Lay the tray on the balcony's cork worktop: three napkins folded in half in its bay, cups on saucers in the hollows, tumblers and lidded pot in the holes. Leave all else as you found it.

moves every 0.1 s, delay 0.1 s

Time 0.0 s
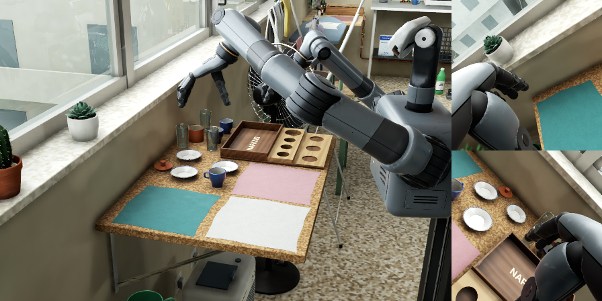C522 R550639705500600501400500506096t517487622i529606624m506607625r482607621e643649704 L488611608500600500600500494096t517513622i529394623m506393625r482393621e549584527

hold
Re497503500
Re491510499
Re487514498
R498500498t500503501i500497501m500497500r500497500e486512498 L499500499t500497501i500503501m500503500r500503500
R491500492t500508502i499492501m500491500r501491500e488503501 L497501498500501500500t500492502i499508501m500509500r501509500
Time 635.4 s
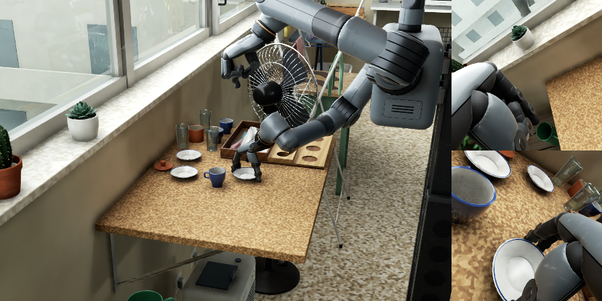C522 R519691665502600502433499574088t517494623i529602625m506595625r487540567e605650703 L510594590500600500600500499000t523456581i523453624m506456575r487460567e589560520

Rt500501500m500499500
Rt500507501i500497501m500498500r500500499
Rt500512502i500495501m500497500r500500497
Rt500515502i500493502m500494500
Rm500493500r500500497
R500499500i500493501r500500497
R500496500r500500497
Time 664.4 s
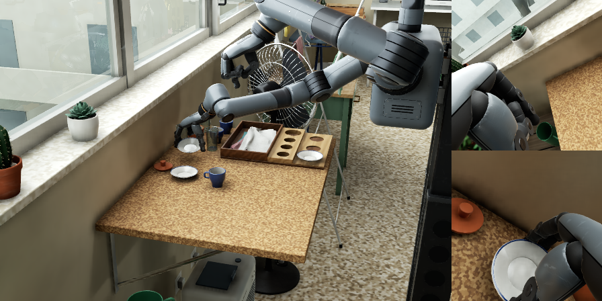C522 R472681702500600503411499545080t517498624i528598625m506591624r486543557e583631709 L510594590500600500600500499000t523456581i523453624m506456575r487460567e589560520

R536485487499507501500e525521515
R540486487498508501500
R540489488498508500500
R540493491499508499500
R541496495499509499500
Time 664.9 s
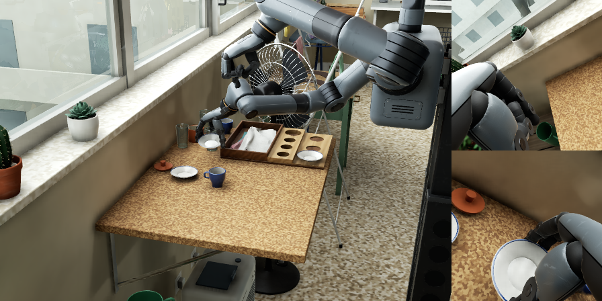C522 R493674696498600500418498557080t517498624i528598625m506590624r486543557e597642715 L510594590500600500600500499000t523456581i523453624m506456575r487460567e589560520

R543497499499510500500
R545497504499510500500
R545498508500510500500e531512507
R545499511500510499500
R545499512499510499500
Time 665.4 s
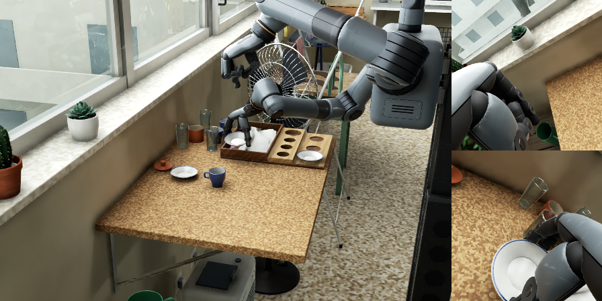C522 R516673699497600499430498572080t517498624i528598625m506590624r486543557e615650718 L510594590500600500600500499000t523456581i523453624m506456575r487460567e589560520

R545499513499510500500
R544500513500510500500
R544500513500510500500
R544501514499509500500e538503505
R543502515499508500500e540500506
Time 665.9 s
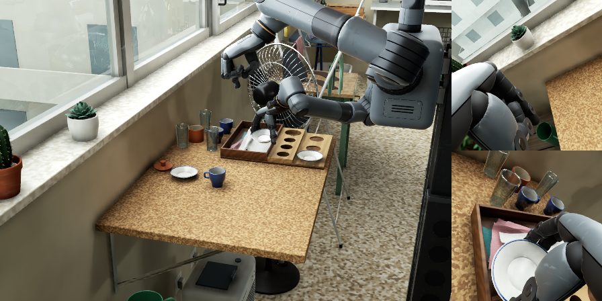C522 R540673706495600498444499583080t517498624i528598625m506590624r486543557e635654720 L510594590500600500600500499000t523456581i523453624m506456575r487460567e589560520

R543502516500508500500e541498504
R543502516500508500500e543495503
R542504516499508500500e544493502
R541505517499508500500e544490500
R541505516500508500500e544488499
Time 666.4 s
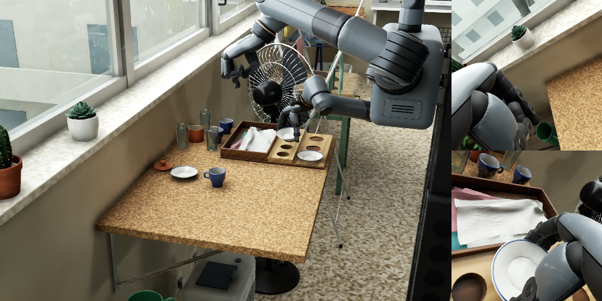C522 R563674715494600498457500590080t517498624i528598625m506590624r486543557e659651722 L510594590500600500600500499000t523456581i523453624m506456575r487460567e589560520

R539506514500508501500e543485498
R535510512500507501500
R530512510500505501500
R521512506500504501500
R514510504500503500500
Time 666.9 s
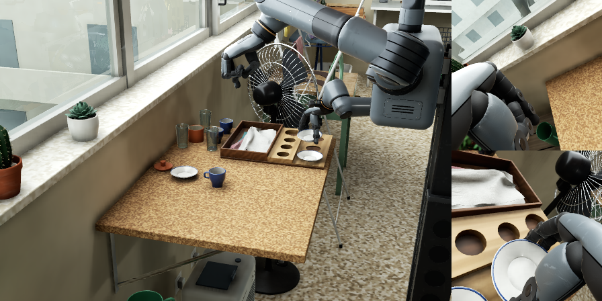C522 R580679721491600498467499595080t517498624i528598625m506590624r486543557e680643720 L510594590500600500600500499000t523456581i523453624m506456575r487460567e589560520

R507506502
R503502501
hold
hold
R500504500
R499508501
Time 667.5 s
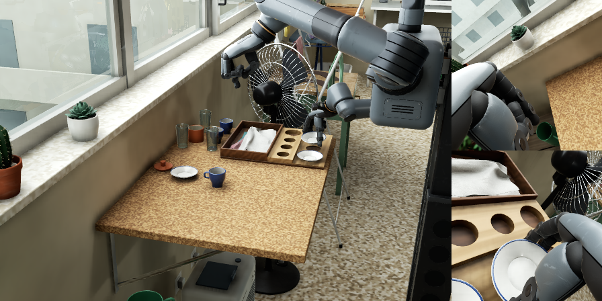C522 R582681722492600498468499595080t517498624i528598625m506590624r486543557e682641719 L510594590500600500600500499000t523456581i523453624m506456575r487460567e589560520

R499510501
R499509501
R500508501
R500506500
R500504500
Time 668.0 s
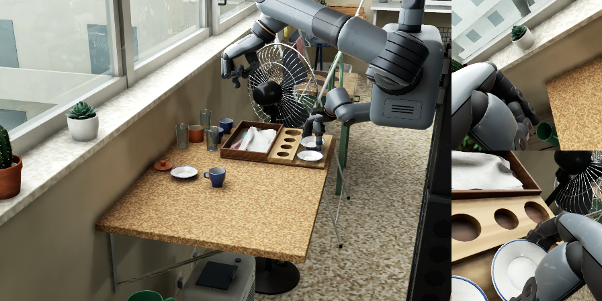C522 R582686722492600498468499595080t517498624i528598625m506590624r486543557e682642719 L510594590500600500600500499000t523456581i523453624m506456575r487460567e589560520

R500502500
R500501500
hold
hold
hold
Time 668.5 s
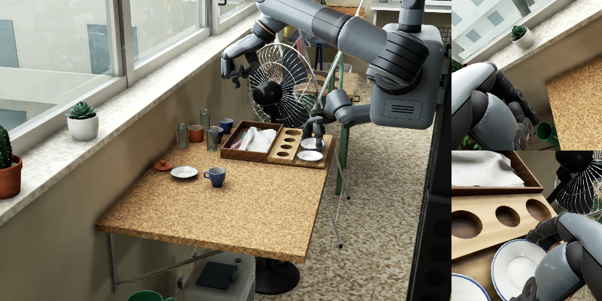C522 R582687722492600498468499595080t517498624i528598625m506590624r486543557e682642719 L510594590500600500600500499000t523456581i523453624m506456575r487460567e589560520

R501500500
R501501500
R500502500
R500502500
hold
R500500500
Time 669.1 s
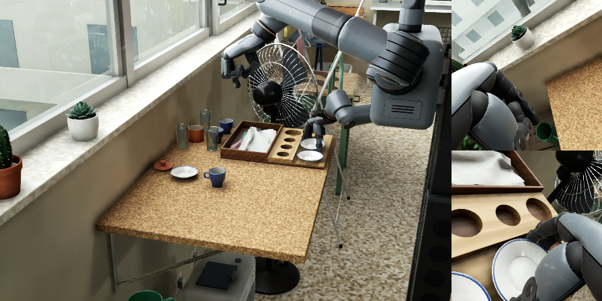C522 R582688722492600498468499595080t517498624i528598625m506590624r486543557e682642719 L510594590500600500600500499000t523456581i523453624m506456575r487460567e589560520

hold
hold
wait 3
R500500500t500504500i500497500m500499500
Rt500501500i500499500m500499500
Rt500499500i500501500m500501500
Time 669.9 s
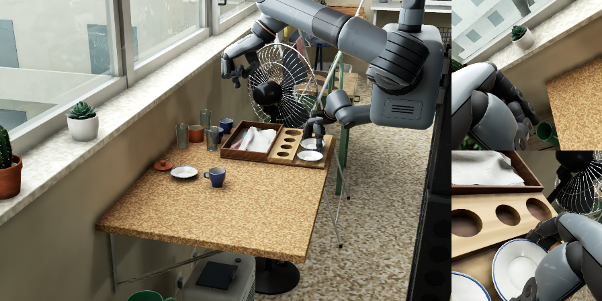C522 R582688722492600498468499595081t517497624i528598625m506590624r486543557e682642719 L510594590500600500600500499000t523456581i523453624m506456575r487460567e589560520

Rt500499500i500502500m500502500
Rt500498500i500502501m500503500
Rt500498500i500503500m500503500
Rt500493499i501505499m500512500r500499503
Rm500514500r500498506
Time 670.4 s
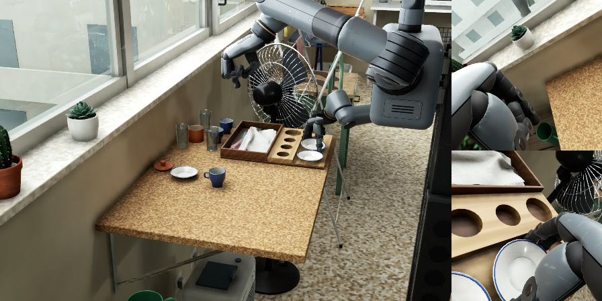C522 R582688722492600498468499595087t516494624i529602625m506593625r486543557e682642719 L510594590500600500600500499000t523456581i523453624m506456575r487460567e589560520

Rt501495499i500503499r500497507
Rr500498506
Rr500499504
Rt500499500i500502499r500500503
hold
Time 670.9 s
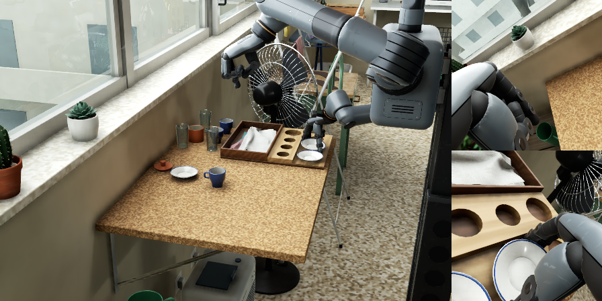C522 R582688722492600498468499595096t517488622i529604624m506606625r487540566e682642719 L510594590500600500600500499000t523456581i523453624m506456575r487460567e589560520

hold
hold
hold
Ri500503499
hold
hold
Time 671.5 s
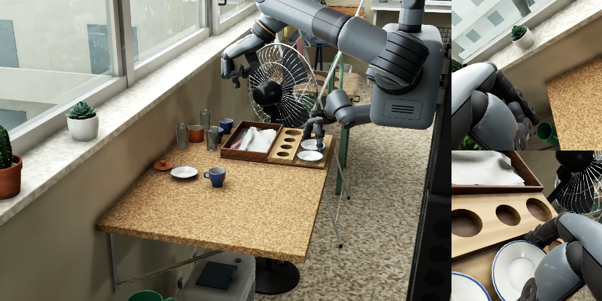C522 R582688722492600498468499595096t517487622i529604624m506606625r487540567e682642719 L510594590500600500600500499000t523456581i523453624m506456575r487460567e589560520

hold
hold
Ri500502499
hold
Ri500503499
Ri500503499
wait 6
Ri500502499
hold
hold
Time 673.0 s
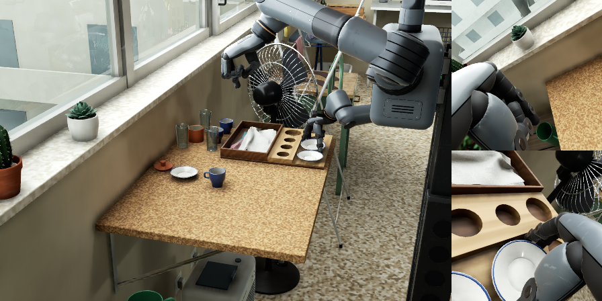C522 R582687722492600498469499595096t517487622i529605624m506606625r487540567e682642719 L510594590500600500600500499000t523456581i523453624m506456575r487460567e589560520

Ri500502499
hold
hold
Ri500501500
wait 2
Ri500502499
hold
R500500499
Ri500501499
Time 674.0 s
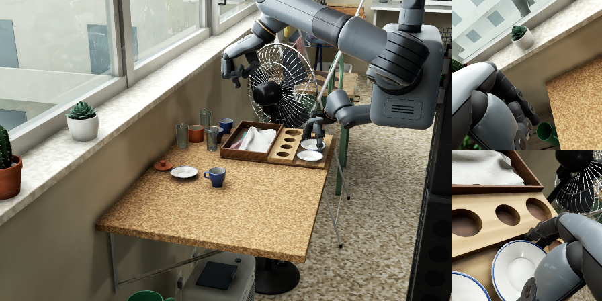C522 R582687722492600498469499595096t517487622i529606623m506606625r487540567e682642718 L510594590500600500600500499000t523456581i523453624m506456575r487460567e589560520

R500500499i500499500
R500500498i500496501
Ri500498501
R501499498i500500501
hold
